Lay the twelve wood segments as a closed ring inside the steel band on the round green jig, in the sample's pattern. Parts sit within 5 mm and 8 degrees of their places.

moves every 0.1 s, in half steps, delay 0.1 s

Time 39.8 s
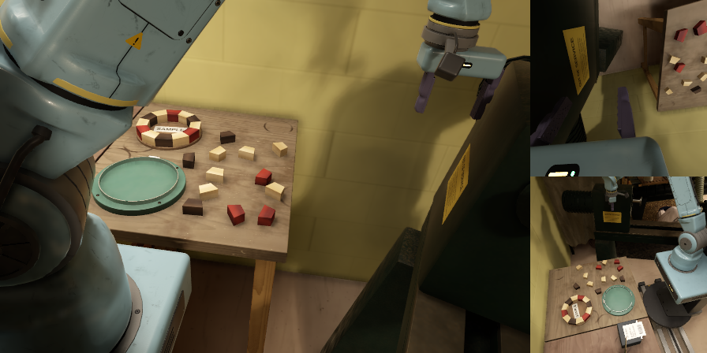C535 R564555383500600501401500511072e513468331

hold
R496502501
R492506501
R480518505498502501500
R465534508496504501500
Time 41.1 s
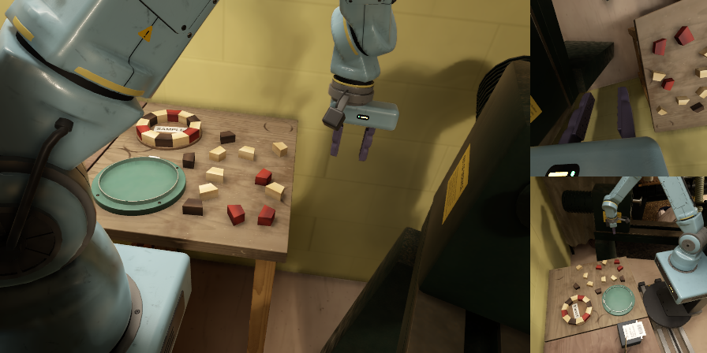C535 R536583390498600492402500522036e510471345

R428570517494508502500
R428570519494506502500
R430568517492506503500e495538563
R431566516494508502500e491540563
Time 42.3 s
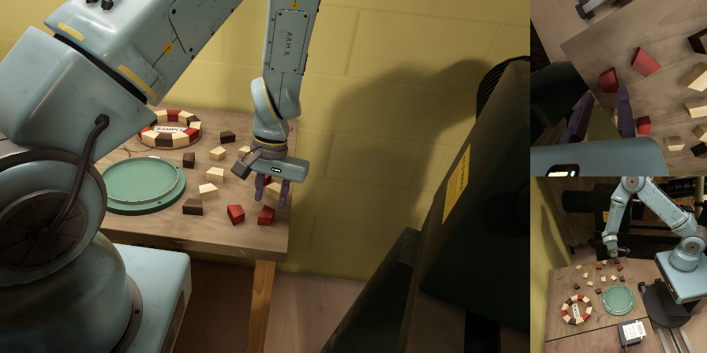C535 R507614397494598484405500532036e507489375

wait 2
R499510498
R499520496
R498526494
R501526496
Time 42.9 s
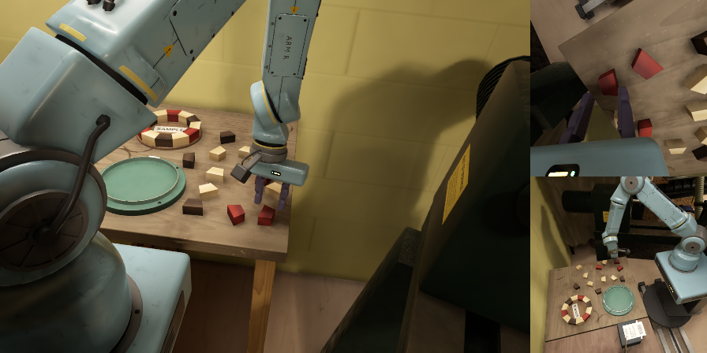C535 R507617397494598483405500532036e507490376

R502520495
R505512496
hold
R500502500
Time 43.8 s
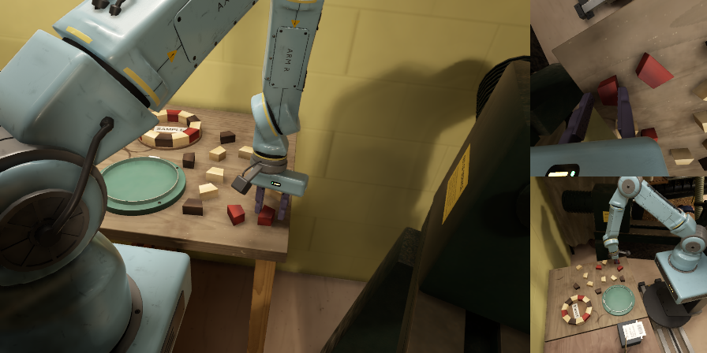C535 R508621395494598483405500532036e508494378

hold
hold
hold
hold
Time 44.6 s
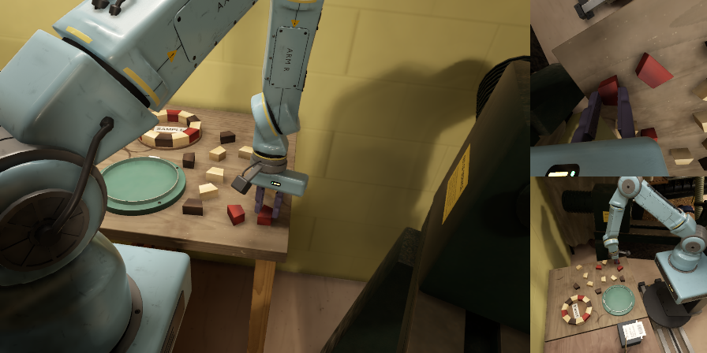C535 R508621396494598483405500532024e508493378

R463442505500490500500
R436440510500484500500
R412452515500478500500
R396472518500472500500
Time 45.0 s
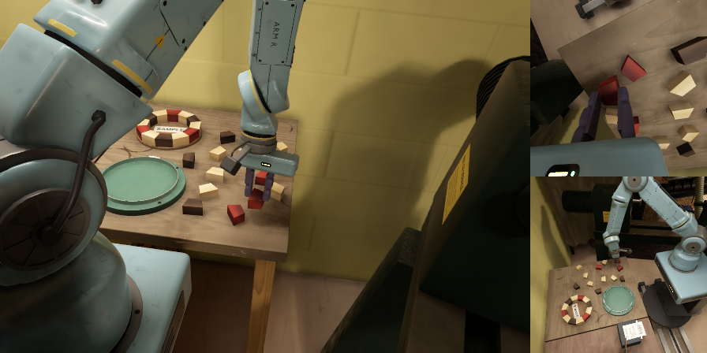C535 R500610397495598483403499526024e501484375

R390488518500470500500
R388498519500470500500
R388500519500472500500e429500532
R392500518500472500500
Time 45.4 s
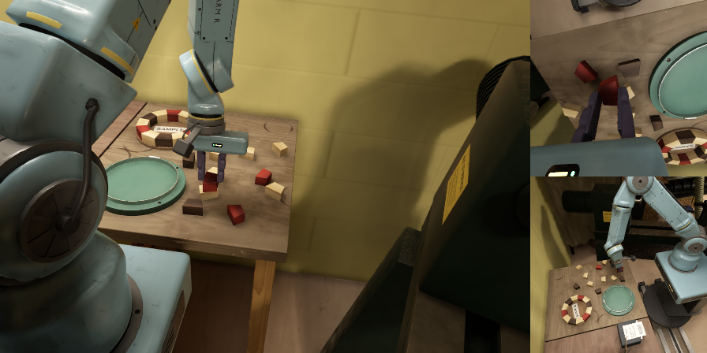C535 R476606401499599483400500504024e484480381

R390500518500470500500
R388500519500470500500
R390502518498472501500
R392502518498472501500
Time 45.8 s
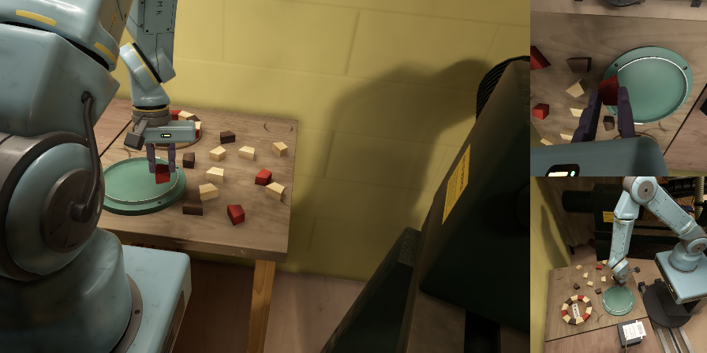C535 R452606405503598483402500483024e468481387

R398502517501474502500
R414506514501478502500
R438510510500484500500
R468516505500490500500
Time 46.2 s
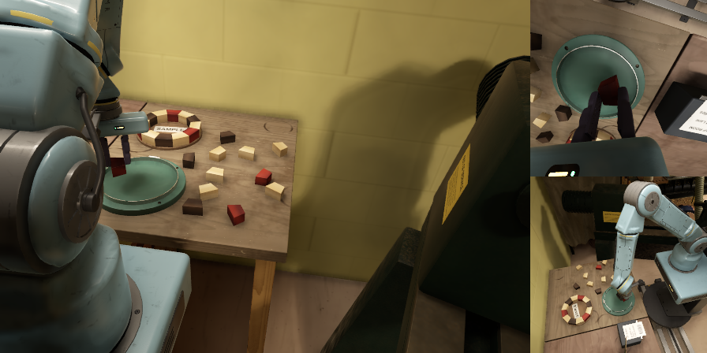C535 R431607408506598483407499464024e453484391

R486518503
R496514501
R500506500
R500502500
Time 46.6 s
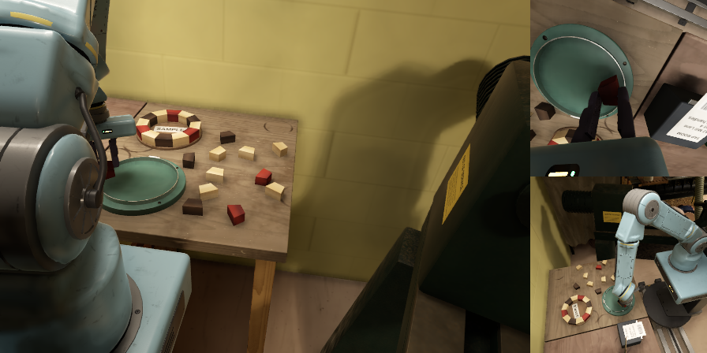C535 R426610409507598483408499460024e449487393

hold
hold
hold
R501508497
R501516496
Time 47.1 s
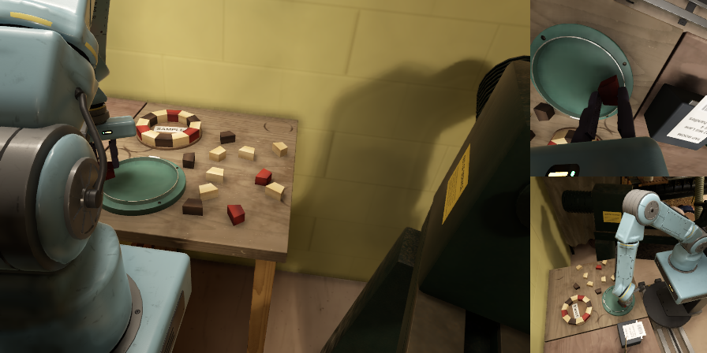C535 R426611409507598484408499460024e449487393

R499522498
R500522500
R497518499
R497514497
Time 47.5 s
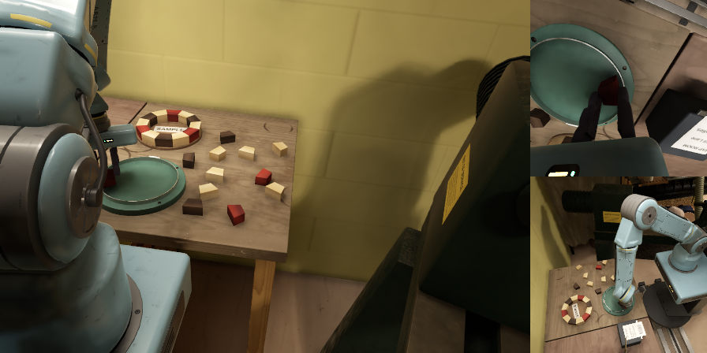C535 R426615408507598483408499460024e448490395

R497510499e498508507
R497508499e500508506
Re499504503
R500502500
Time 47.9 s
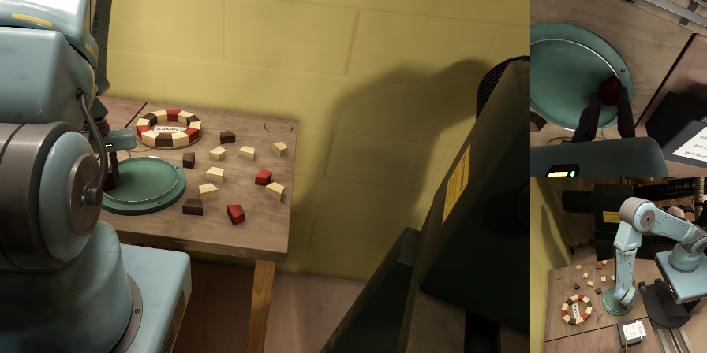C535 R425617408507598483408499460024e447492397

hold
hold
R500500500500500500511
hold
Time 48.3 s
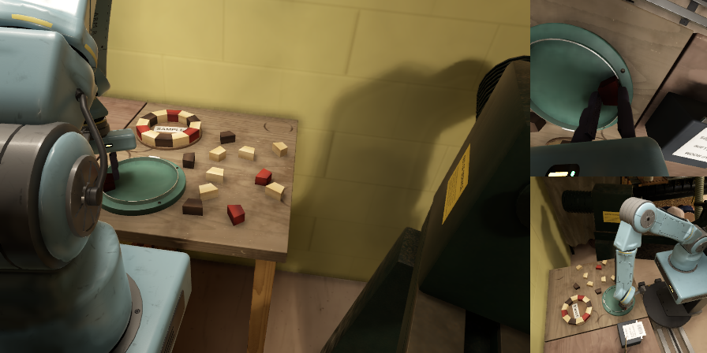C535 R425617408507598484408499460024e447492397

hold
hold
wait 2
R500492500
R501482502502498499500
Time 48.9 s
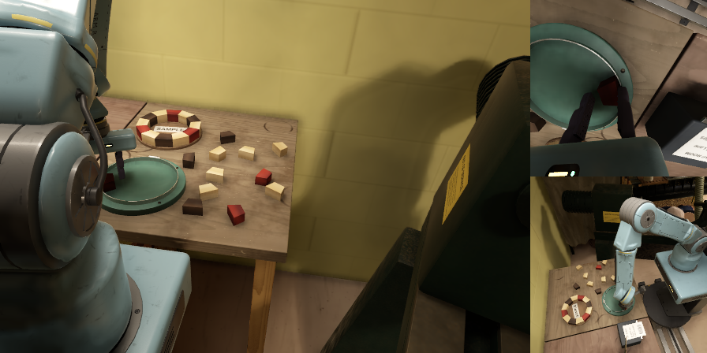C535 R425617408507598484408499460035e447492397

R513470508502494499500
R531466516500490500500
R558476530501482502500
R578490545503474501500
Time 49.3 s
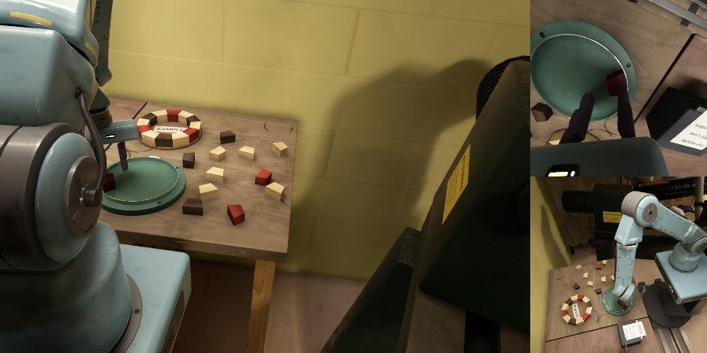C535 R428612410507599484410500456035e450488394

R590498551503470501500
R596500555503468501500
R601500555503468503500
R599500556503468503500
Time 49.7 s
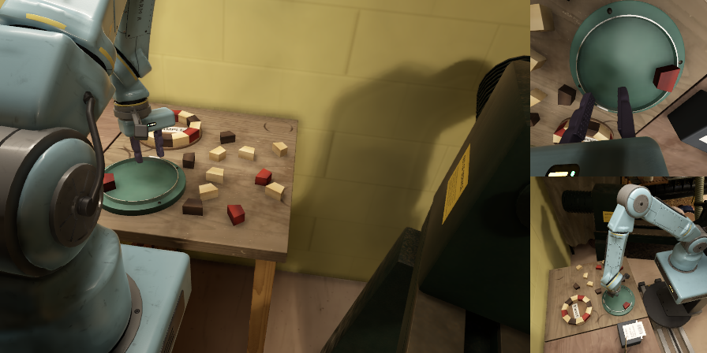C535 R447610420509599488421500438035e465489394

R601500555503466501500e579522495
R599500556503466501500
R599500556503468503500
R599500558503468503500
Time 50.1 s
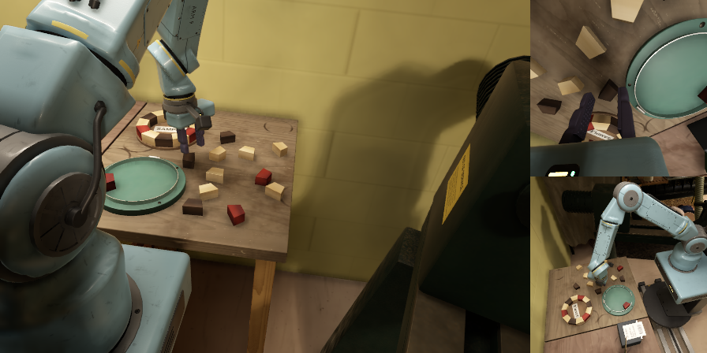C535 R468611432510599492439500421035e482493393

R598502554503468503500
R590502551501470504500
R577506543501474502500
R556512533503480501500
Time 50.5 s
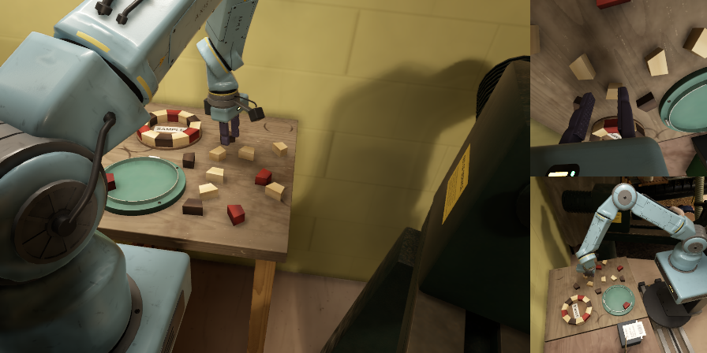C535 R489611444508600496459500409035e496500391

R528518520
R513520508500496500500
R503516501
R500508500
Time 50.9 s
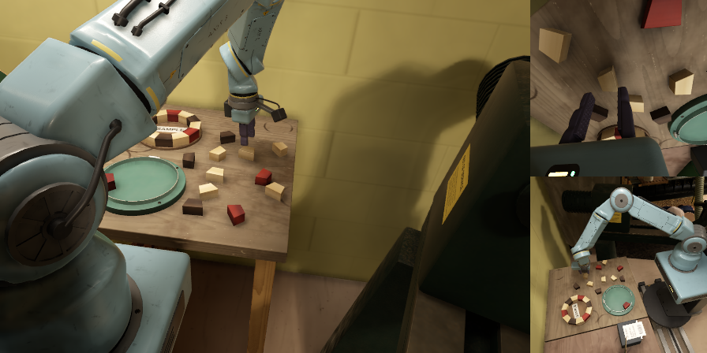C535 R497614449508600497468500405035e500506392

hold
hold
hold
R500508500
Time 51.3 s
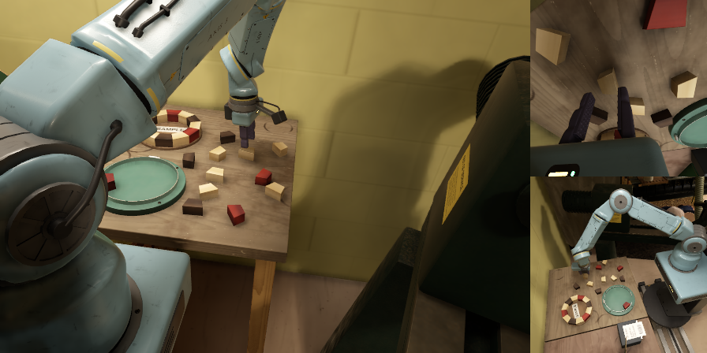C535 R497615449508600497468500405035e500507392

R503518501
R503526501
R503526501
R503518503502498499500
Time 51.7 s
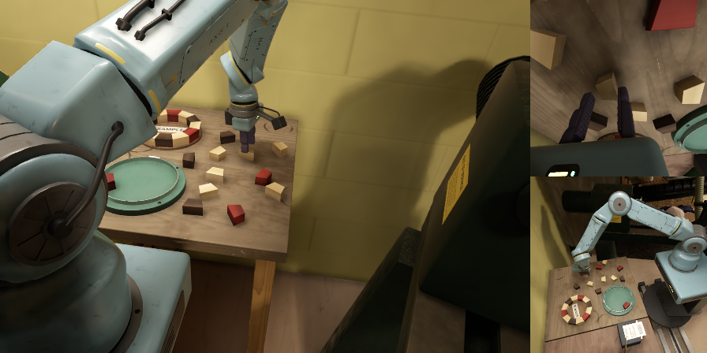C535 R498619449508600497468500405035e501510393

R503512503
R501506504500500500500
hold
R500500500
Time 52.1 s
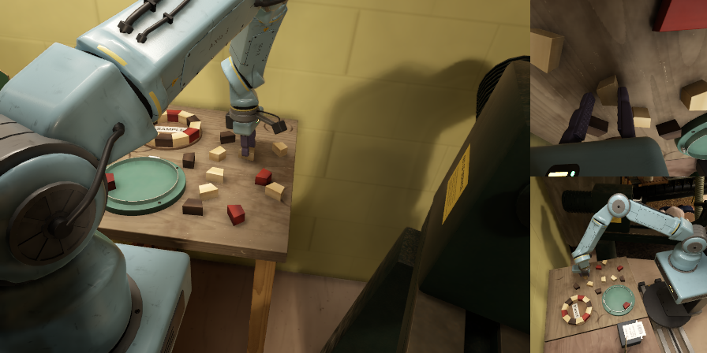C535 R498622450508600498468500405035e501512394

R499500498500500500465
hold
hold
hold
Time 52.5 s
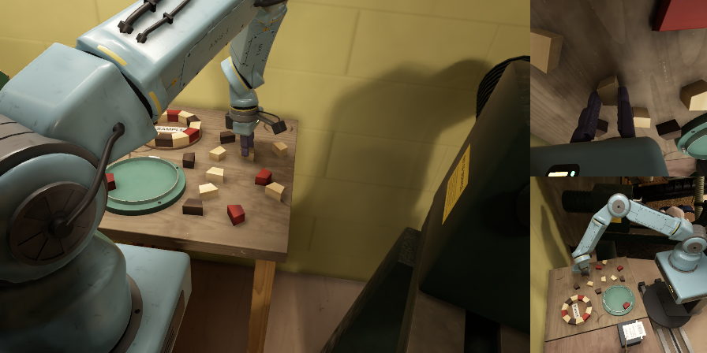C535 R498622449508600498468500405025e501512394

hold
hold
hold
hold
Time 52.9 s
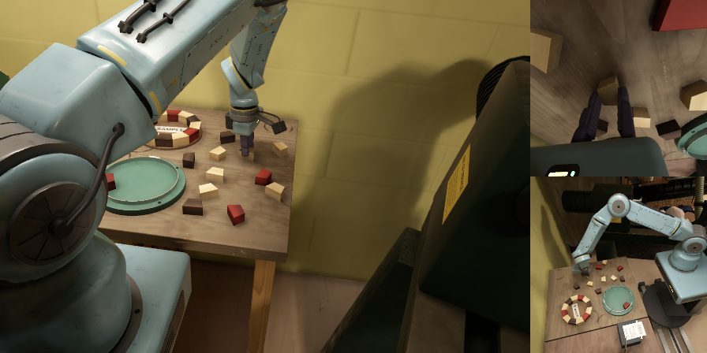C535 R498622449508600498468500405024e501512394

R495492498500502500500
R487482494500508500500
R467460486500518500500
R448442478500528500500e472444487
R423440470500538500500e459436485
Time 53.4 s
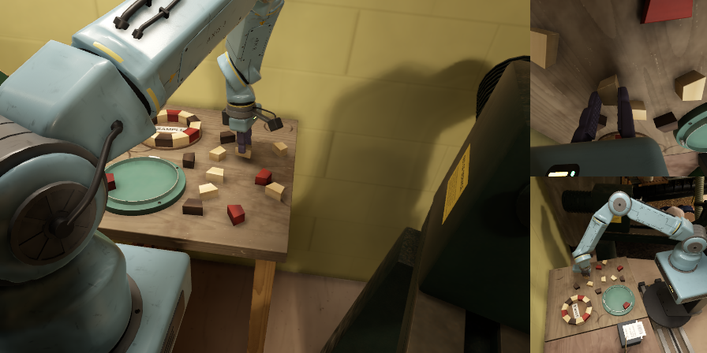C535 R495617448508600497462500407024e499508393

R410454462500546500500e448442491
R403472460498550501500e440452498
R403488460498550501500e438464505
R405500460498550501500e437474508
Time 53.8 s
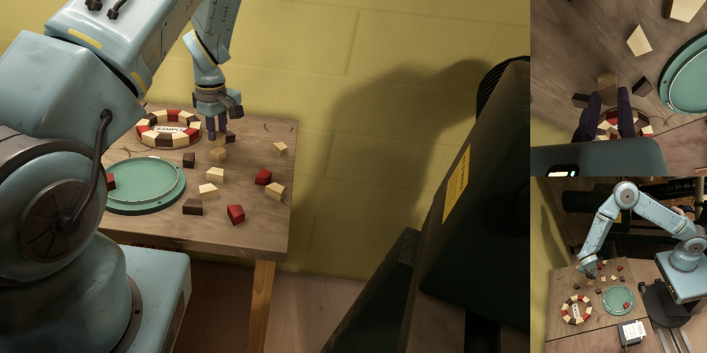C535 R477607440507600495435500424024e488495391

R403500460500550500500e434476506
R408500463500550500500
R408500463500550500500
R406500462500550500500
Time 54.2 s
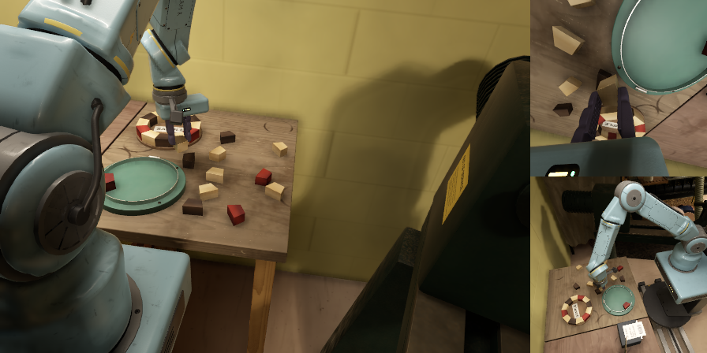C535 R456607432504600492411500453024e474490393

R406500462500550500500
R408500463500550500500
R415500465500546500500
R430506470500538500500
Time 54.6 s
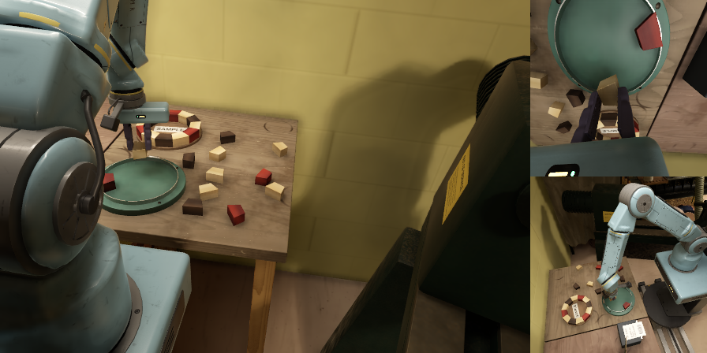C535 R436607424501600492401500489024e458486393

R448512478498528501500
R471516489498516501500
R488516496500508500500
R497514499
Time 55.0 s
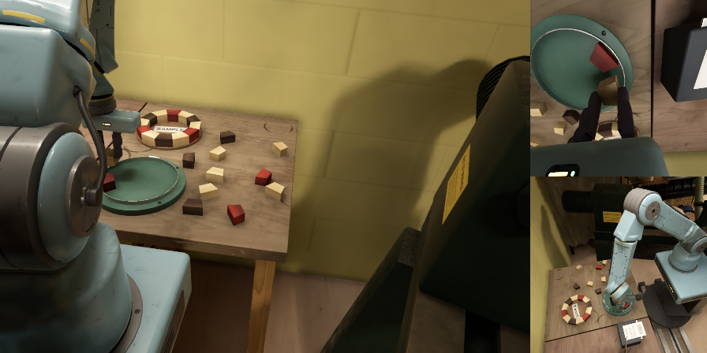C535 R425609419499600491401500511024e448486393

R500508500
hold
hold
hold
R502508499
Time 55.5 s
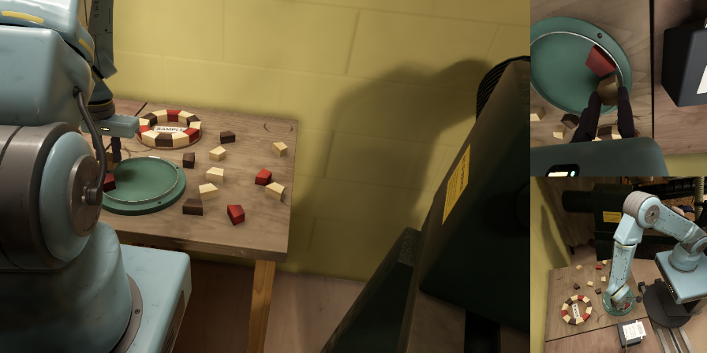C535 R424611419499600491401500512024e447488394

R502516499
R499522498
R499522496
R499520496
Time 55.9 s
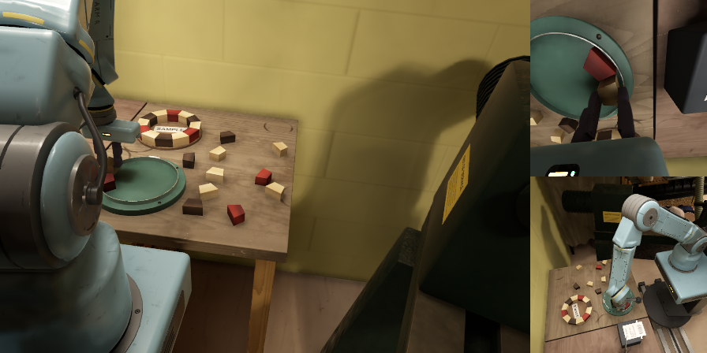C535 R424615418499600491401500512024e446490395

R497514497
R497512497
R497508499
R498504501
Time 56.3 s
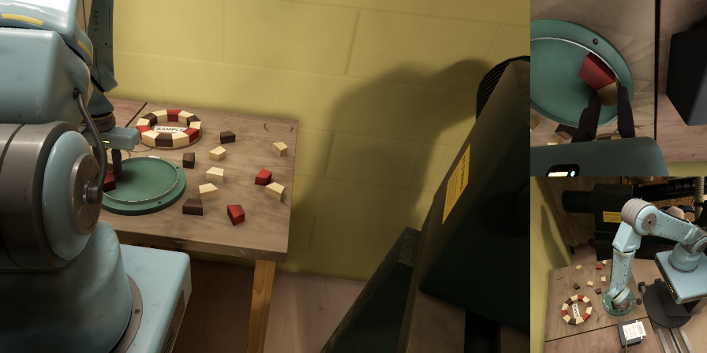C535 R424618418499600491401500512024e444492397

hold
hold
R498502501500498500511
hold
R500502500
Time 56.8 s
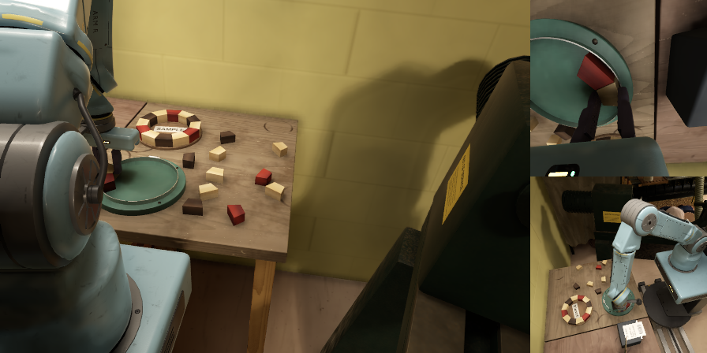C535 R424618418500600491401501511029e444492397

hold
hold
hold
R498490501
R498480501
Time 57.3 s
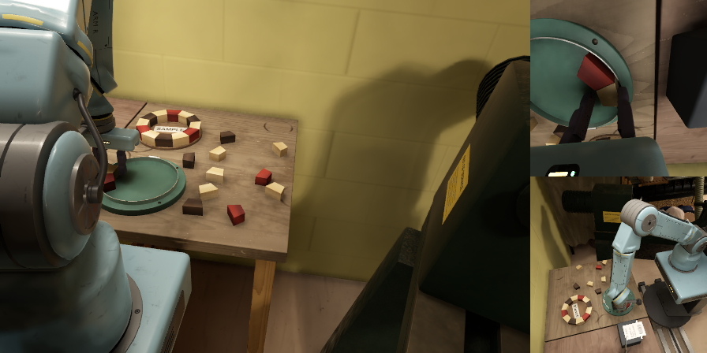C535 R424618418500600491401501511035e444493397

R500468500
R504462499
R516470498498496501500
R533488499498488501500
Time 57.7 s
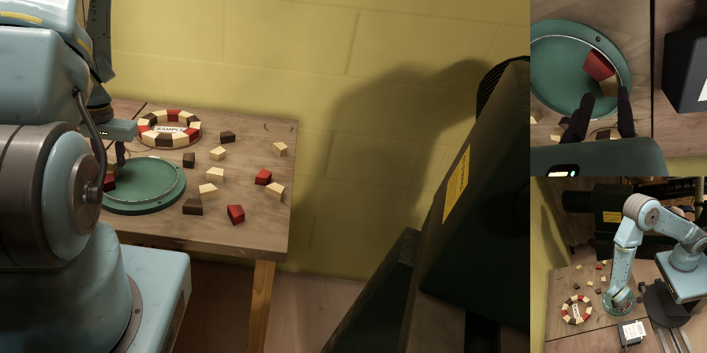C535 R424612418500600491401501511035e446488394

R559498498496478501500e558500501
R583500494496472499500
R598500495494468500500
R602500493494464500500
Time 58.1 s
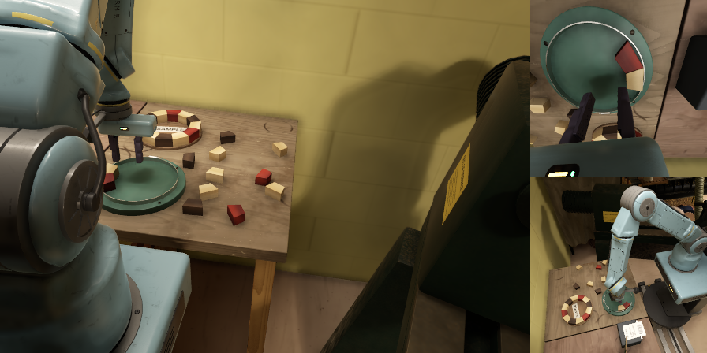C535 R436610417501599489400500497035e456487393

R606500494494462500500
R606500494495464498500
R606500494495464498500
R606500494495464498500
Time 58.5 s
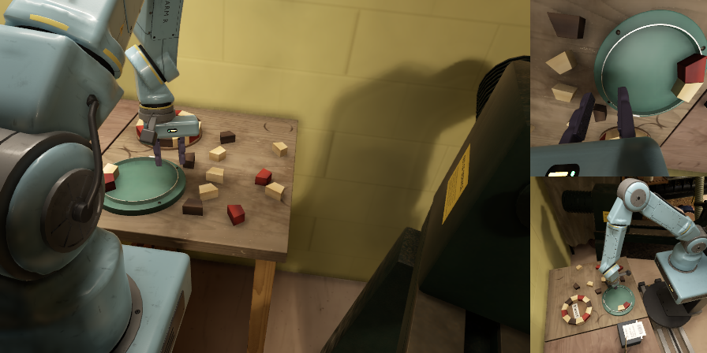C535 R458610416504599485405500470035e472487391

R606500494495464498500
R604500495494464496500
R606500494494464496500e556506480
R607500496496464495500e558506477
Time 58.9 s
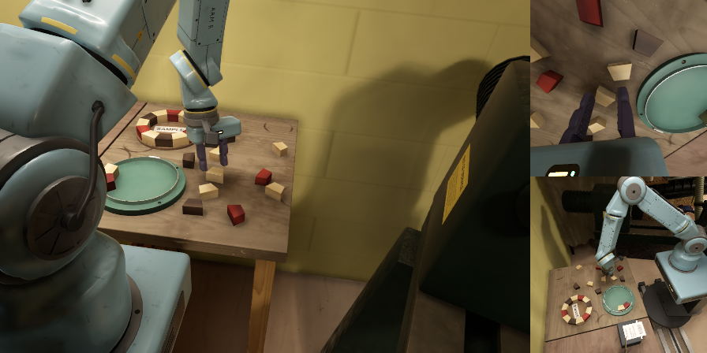C535 R481610415511598483416500445035e485488387

R604500495496464495500e550506480
R600502496496466495500e543508483
R583508496497472497500
R561514497499480498500
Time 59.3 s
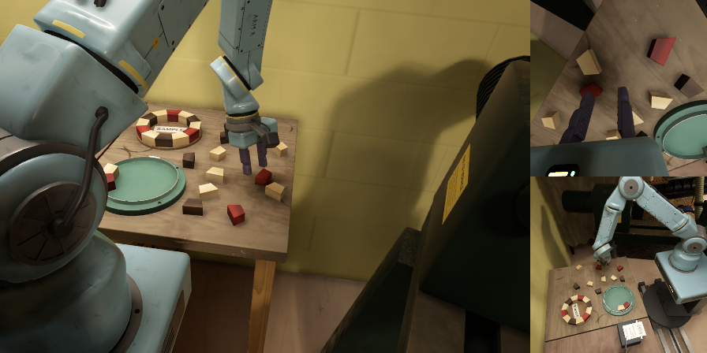C535 R504611414518597484434500425035e497489383

R533518499499488498500
R513518500499494498500
R503514501
R501508502
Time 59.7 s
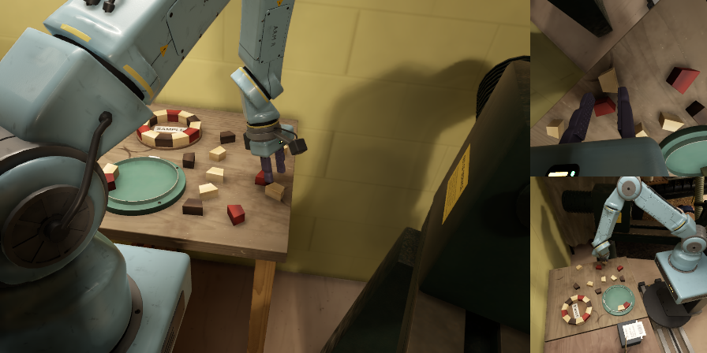C535 R512614413521597485442500419035e500492383

R500504500
hold
hold
hold
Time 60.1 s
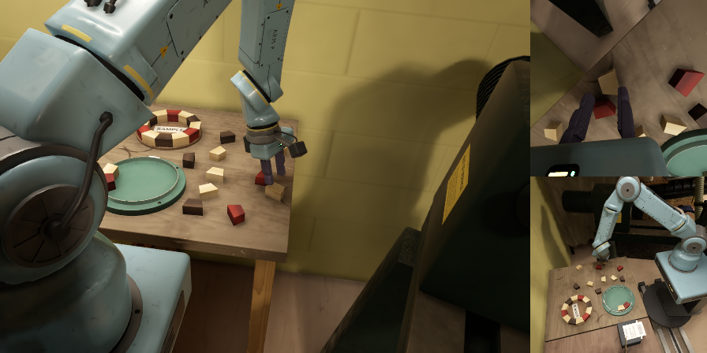C535 R512615413521597485442500419035e500493384

R502508499
R503518497
R505524496
R508524497
R506518500
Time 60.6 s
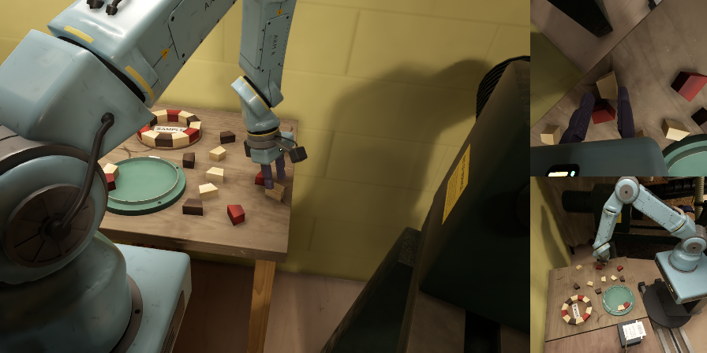C535 R513618413521597485442500419035e501496385

R504512501
R503506501
hold
hold
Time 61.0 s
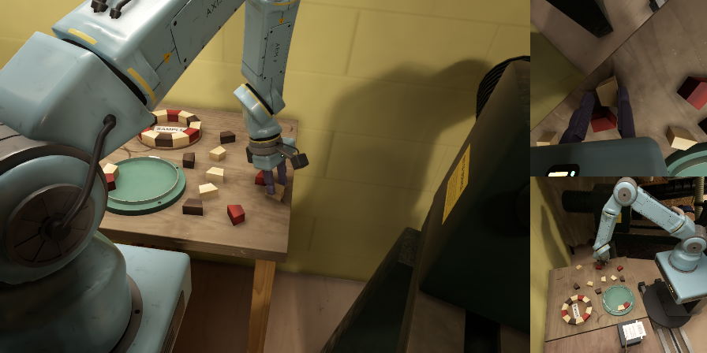C535 R514621413521597485442500419035e501498386

R500500500500500500465
hold
hold
hold
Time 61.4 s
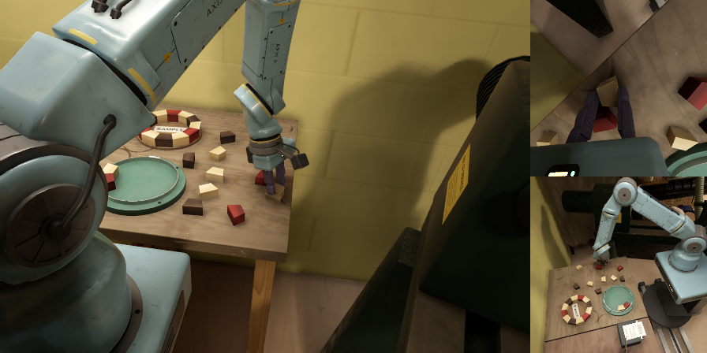C535 R514621413521597485442500419025e501498386

hold
hold
hold
hold
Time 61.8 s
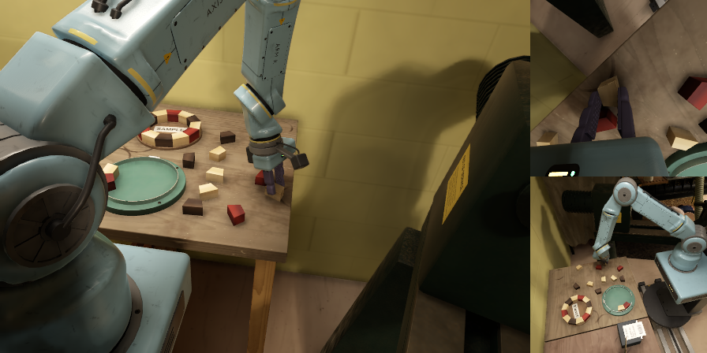C535 R514621413521597485442500419024e501498386

R496492499
R486482497
R464460494
R440442492
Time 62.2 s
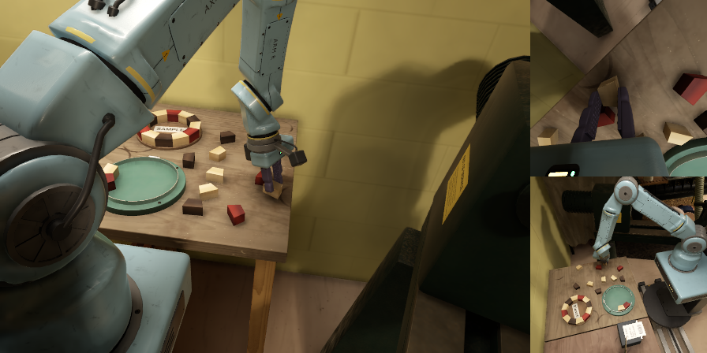C535 R512619412521597485442500419024e501496386

R418440489
R405452485
R397472484
R395488485e442482510
